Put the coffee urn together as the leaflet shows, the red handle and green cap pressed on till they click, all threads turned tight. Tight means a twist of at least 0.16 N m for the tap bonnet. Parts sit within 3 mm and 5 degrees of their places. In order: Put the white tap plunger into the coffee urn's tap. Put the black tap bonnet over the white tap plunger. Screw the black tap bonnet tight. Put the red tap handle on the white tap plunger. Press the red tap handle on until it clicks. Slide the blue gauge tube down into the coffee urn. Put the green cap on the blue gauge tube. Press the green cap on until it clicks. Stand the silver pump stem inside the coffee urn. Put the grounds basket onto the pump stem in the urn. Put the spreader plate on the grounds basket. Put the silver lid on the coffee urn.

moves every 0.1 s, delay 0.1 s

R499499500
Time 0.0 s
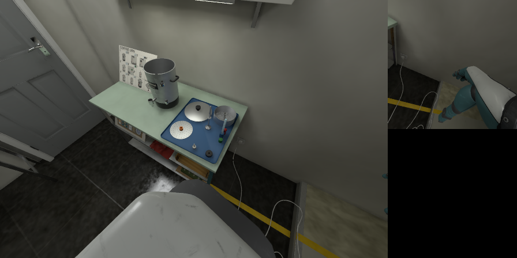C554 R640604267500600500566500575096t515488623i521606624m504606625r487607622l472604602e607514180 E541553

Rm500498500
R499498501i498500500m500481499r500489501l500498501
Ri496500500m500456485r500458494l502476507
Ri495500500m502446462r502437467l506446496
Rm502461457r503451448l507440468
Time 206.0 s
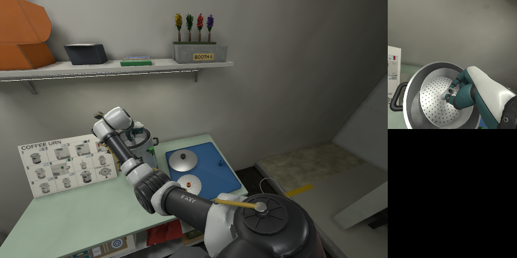C535 R418615385482598502512500599006t517532624i516560626m507545563r490543556l478542551e471601302 E454535

R500521498501500500500
R500518499
R500514499
R500509499
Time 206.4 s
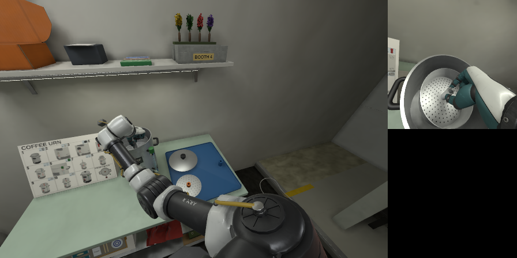C535 R418624385482598503512499599006t517532624i516560626m507545563r490543556l478542551e473605301 E454535

R501504498t500517494i503482493
hold
hold
hold
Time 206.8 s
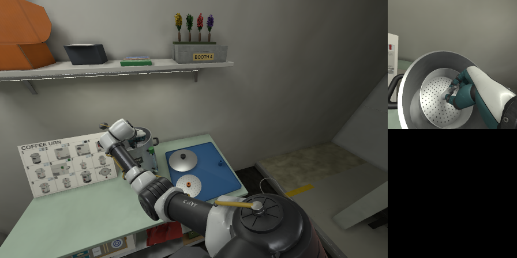C535 R418627385481598503512499599006t516531624i517560626m507545563r490543556l478542551e474606300 E454535

Rt501513496i500486495
R500498499t501505499i500495499
Rt501499500i501501500
Rt500497500i501503500
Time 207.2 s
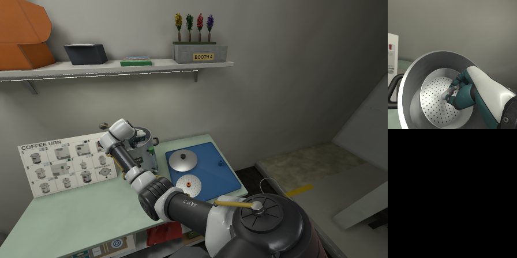C535 R418627385481598503512499599006t515531624i516560626m507545563r490543556l478542551e474606300 E454535

Rt500495500i500505500
Rt500491499i499511499m500499505r500498503l501499504
Rt499493500i498508500m500498507r500499503l500499503
Rt499498500m500499507r500498506l501498505
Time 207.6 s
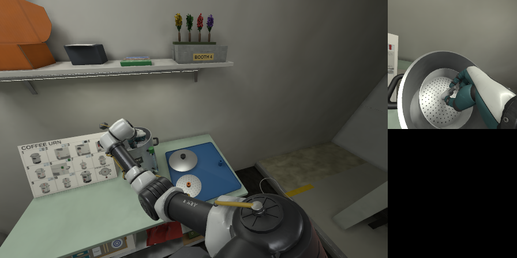C535 R418627385481598503512499599016t516525624i517567626m507544564r490542557l478541552e474606301 E454535

Ri499500500m500500506r500500504l500499503
Rr500500504
Rr500500502l501500502
Rm500501501r500500502l501500502
